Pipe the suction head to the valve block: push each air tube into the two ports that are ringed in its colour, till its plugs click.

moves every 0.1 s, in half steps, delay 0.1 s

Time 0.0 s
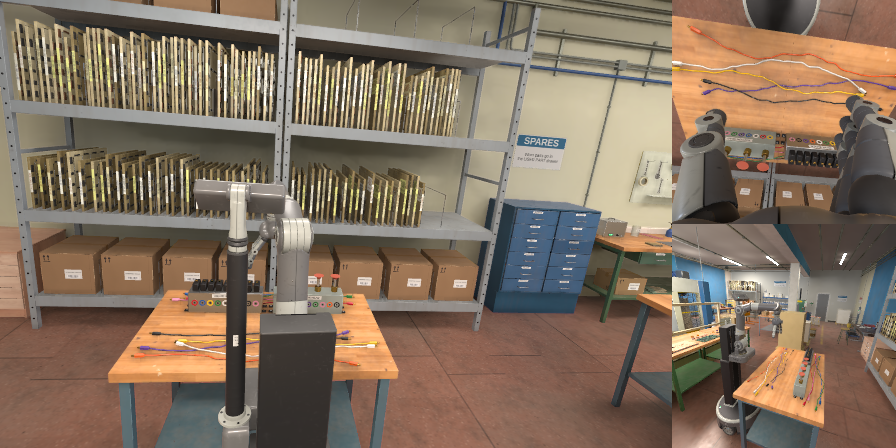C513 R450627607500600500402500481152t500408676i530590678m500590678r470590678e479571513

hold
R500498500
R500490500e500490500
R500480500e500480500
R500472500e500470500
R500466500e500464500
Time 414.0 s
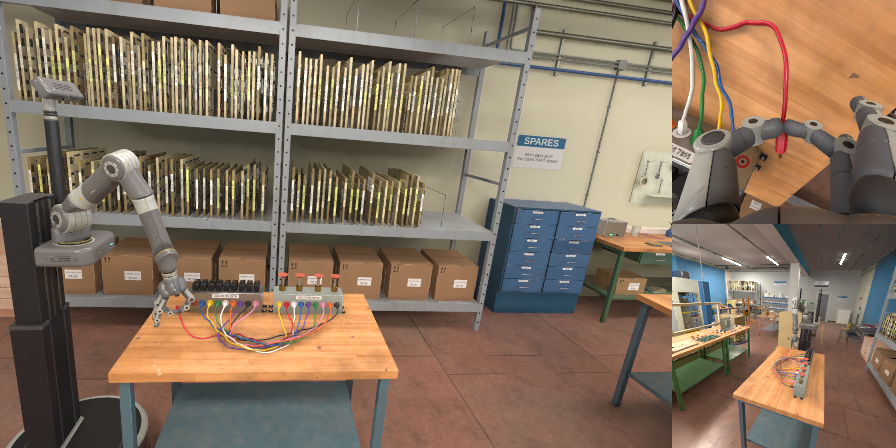C513 R346703630514598510414517452000t500487659i530595677m500509661r470595676e306542608

R517516538500534492500
R515516546500530492500
R507520558498524494500e513516612
R500524570498518496500e509522612
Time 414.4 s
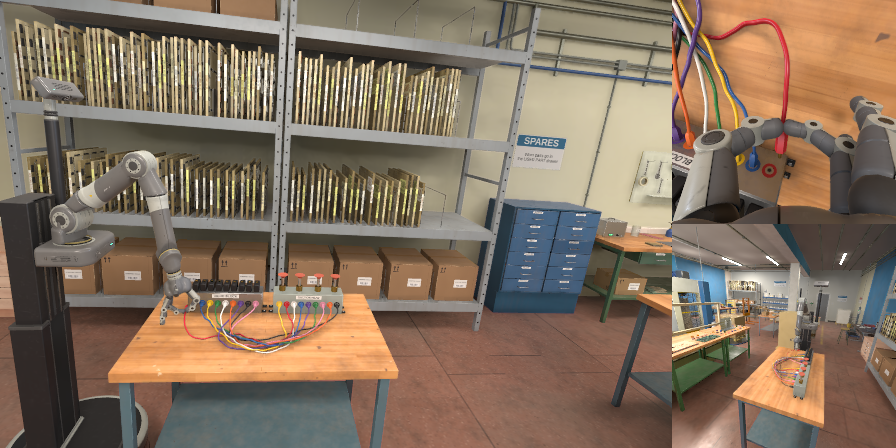C513 R350707639521597507405522476000t500487659i530595677m500509661r470595676e311544632

R496524564498512498500e503522602
R495516552498506498500e496516580
R495508528e497510546
R498502508e498504516
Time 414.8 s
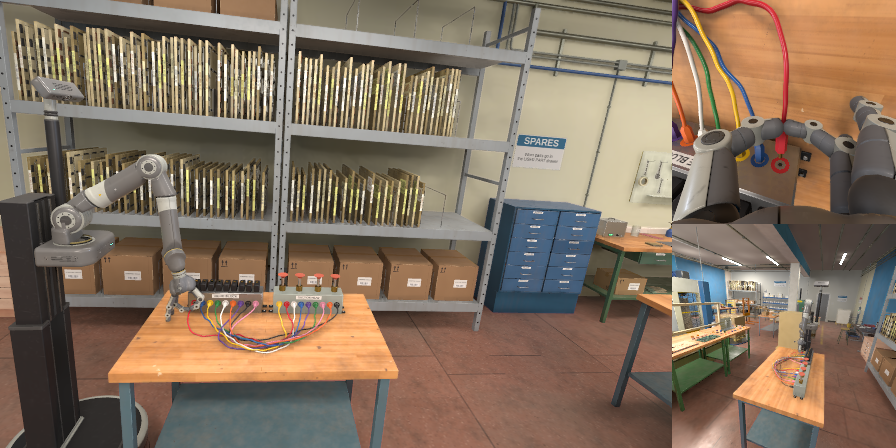C513 R350712652524597504404524486000t500487659i530595677m500509661r470595676e312548653

Re500500502
hold
hold
hold
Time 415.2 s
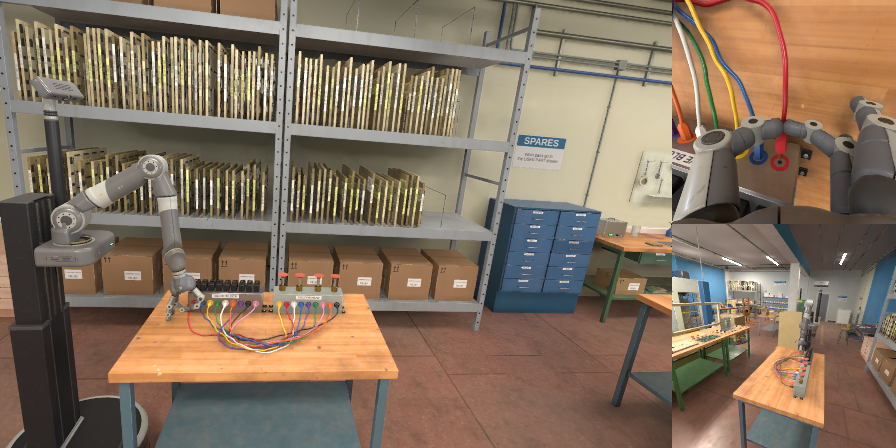C513 R350712653524597504404524486000t500487659i530595677m500509661r470595676e312548655

R500500500
R500500504496502500500
R500500510492504500500e487504552
R498500514492504500500e482506562
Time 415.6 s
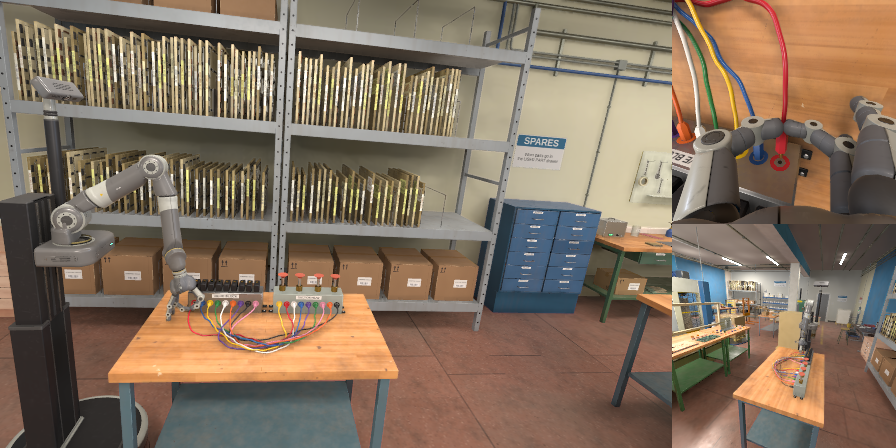C513 R350712654524597502404524486000t500487659i530595677m500509661r470595676e312549657

R498500514492502500500e481506558
R500500510e485506540
R500500508496500498500e491502522
R498500506e496500514
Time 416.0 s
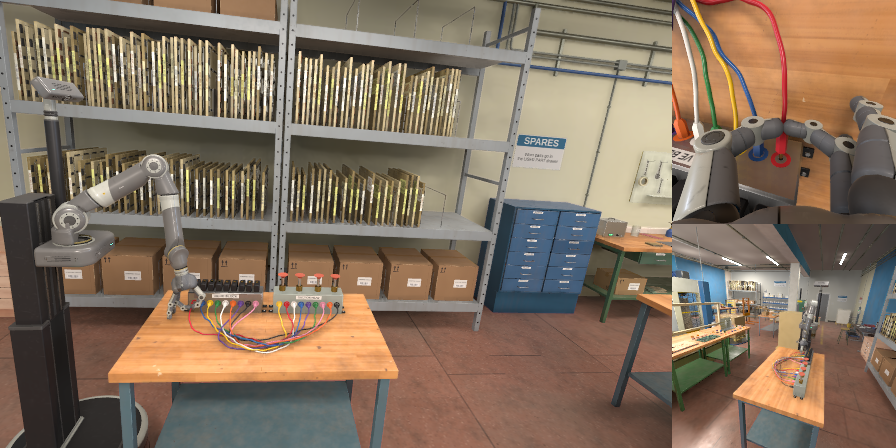C513 R350712657524597497404524486000t500487659i530595677m500509661r470595676e308550668

R498500508500500500500e496500514
R500500510e494502512
R500498508e494500510
R500498506
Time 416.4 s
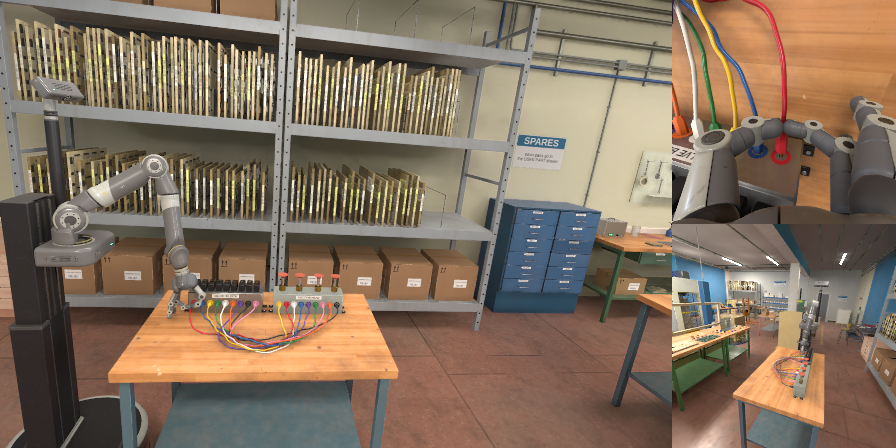C513 R349712658525597496404524486000t500487659i530595677m500509661r470595676e307550670

hold
hold
R498498510506500500500
R496496518510500502500
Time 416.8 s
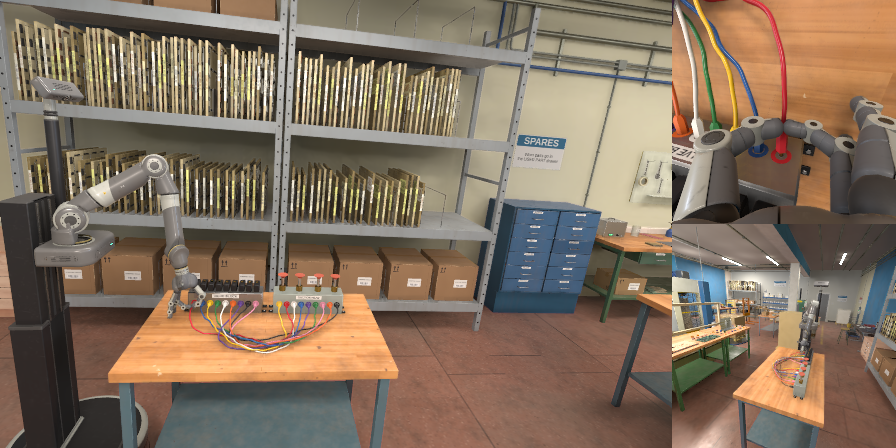C513 R349712658525597497404524486000t500487659i530595677m500509661r470595676e307550671

R497496522508498502500
R497498524504498500500e496498506
R497500530e491502522
R495500536e489502524
